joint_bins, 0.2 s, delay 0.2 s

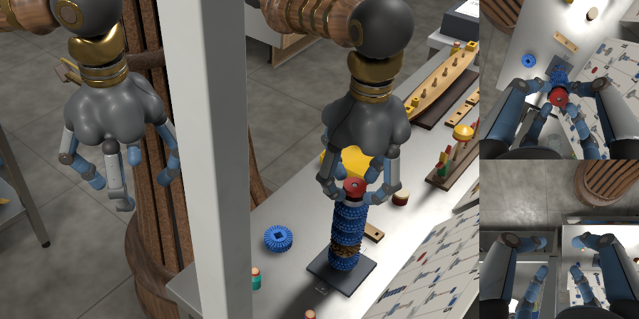R joints 71 54 -98 118 54 -99 -22, 549 -298 303, 0 0 -100, 38 92 0, 76, tips 0 -48 179, 47 0 179, 0 47 179, -47 0 179. L joints -50 27 43 89 -19 -108 -78, 656 44 231, 0 0 -100, -14 99 0, 48, tips 0 34 179, 34 0 179, 0 -33 179, -33 0 178. Torso joints 652. Base. Camera 1134 -376 832, -68 30 -66, 43 90 -3

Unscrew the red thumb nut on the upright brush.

128 128 128 128 128 128 128 99 128 128 128 128 128 128 128 128 128 128 128 128 128 128 128 128 128 128 129 53 128 124 128 124 128 128 128 132 128 131 128 128 128 128 128 128
